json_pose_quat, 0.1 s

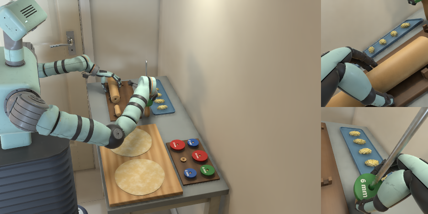R 558 73 83, -20 30 -93, 83 56 0, 51, tips 13 5 105, 18 68 105, 4 69 105. L 447 317 36, 27 -29 -92, -94 11 -31, 58, tips 13 -4 105, 18 -74 105, 3 -75 106. Base. Camera 140 -1233 979, 29 78 -56, 94 -33 3
{"right": {"position": [0.558, 0.073, 0.083], "rotation": [0.161, -0.463, -0.867, -0.086], "gripper": 0.051, "thumb": [0.013, 0.005, 0.105], "index": [0.018, 0.068, 0.105], "middle": [0.004, 0.069, 0.105]}, "left": {"position": [0.447, 0.317, 0.036], "rotation": [0.008, -0.637, 0.744, -0.204], "gripper": 0.058, "thumb": [0.013, -0.004, 0.105], "index": [0.018, -0.074, 0.105], "middle": [0.003, -0.075, 0.106]}, "base": [0.000, 0.000, 0.000]}

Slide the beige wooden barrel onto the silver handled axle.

{"right": {"gripper": 0.036, "thumb": [0.014, 0.020, 0.104], "index": [0.017, 0.060, 0.104], "middle": [0.003, 0.063, 0.104]}, "left": {"rotation": [0.007, -0.637, 0.744, -0.203], "gripper": 0.056, "thumb": [0.013, -0.006, 0.105], "index": [0.018, -0.072, 0.105], "middle": [0.003, -0.072, 0.106]}}
